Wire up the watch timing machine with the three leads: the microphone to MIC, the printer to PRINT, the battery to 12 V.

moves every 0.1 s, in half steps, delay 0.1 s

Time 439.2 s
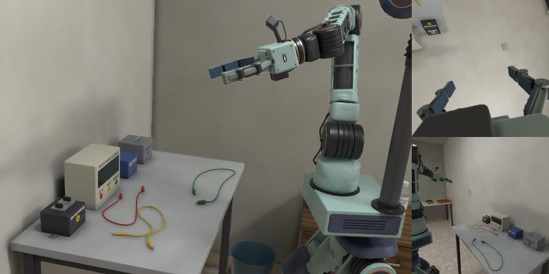C518 R508552509407532480517489402138e606521603

hold
B501498500
B503492500
B507483500
B510476500
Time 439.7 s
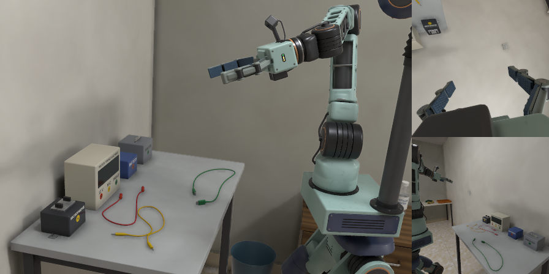C518 R507552510407532481517490402138e605521605

B512472500
B512470500
B512470500
B511473500
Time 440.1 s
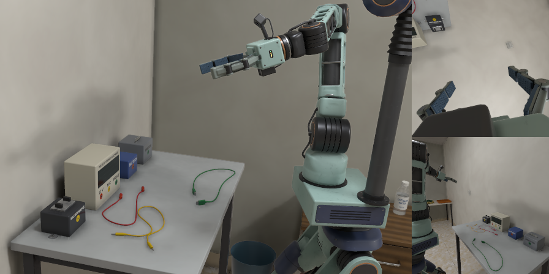C518 R502552523407532481517489402138e600521616

B509479500
B506486500
B503493500
hold
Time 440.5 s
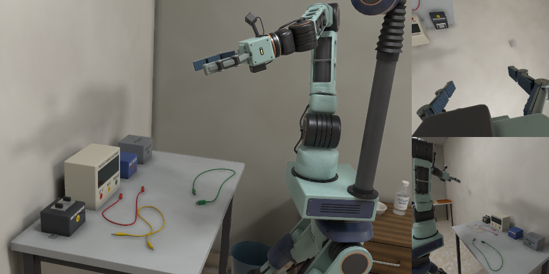C518 R498552531407532480517489402138e596521626

hold
hold
hold
hold
hold
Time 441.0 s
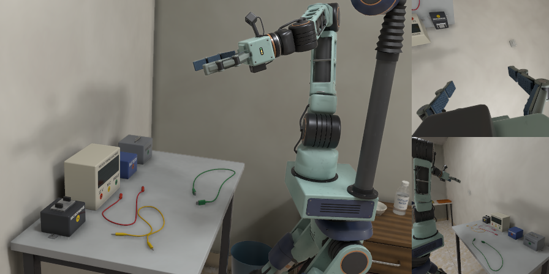C518 R498552532407532480517489402138e596521626

R498504501502502499500
R495508503502506496500
R491510505503508494500e512492477
R489516509503510494500e518488468
R487520510504512491500e514486461
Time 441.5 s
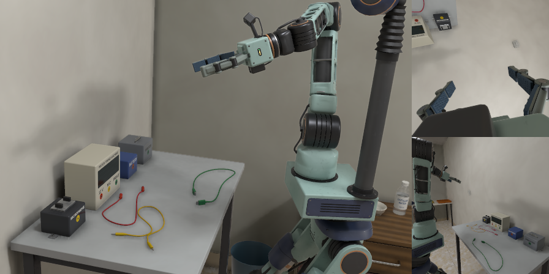C518 R497553532407535484513490401138e597520623

R484528509506516487500e511486452
R481536511505518485500e508486442
R478544510506520483500e505486437
R477554511507522480500e498486429
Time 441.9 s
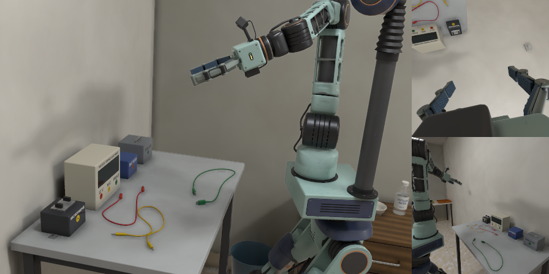C518 R494558534409542495503493400138e599517613

R475564513505522476500e489490425
R473574514503524473500e480492423
R474584515502524471500e468496422
R473594514500526468500
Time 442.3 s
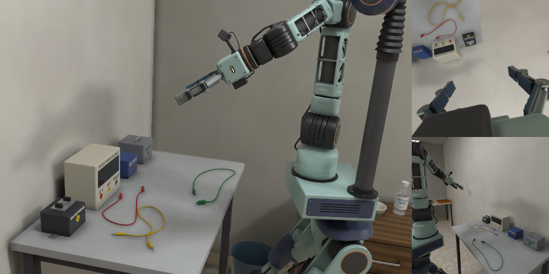C518 R488573538420558513483498402138e597515597

R472602516498526464500
R475608517494526462500e433514437
R478610518489528462500e422518451
R481614518484528461500e412524461
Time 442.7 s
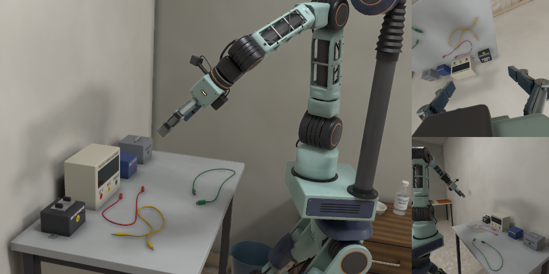C518 R482596541442577526463504407138e584516580

R483614515481528460500e409528475
R485612514478528459500e404534487
R487606510475528461500e405538500
R488598507471530463500e407542515
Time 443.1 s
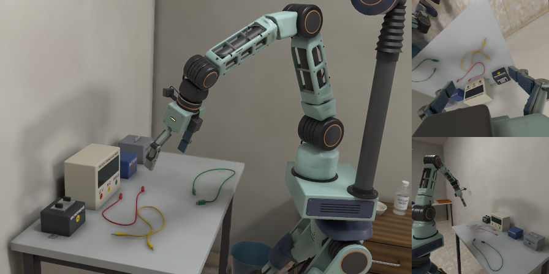C518 R479618544470592525447506416138e564523574

R487586505469530467500e414542527
R486576504467528471500e422544537
R485566502465526472500e429544544
R482552501465526476500e436544549
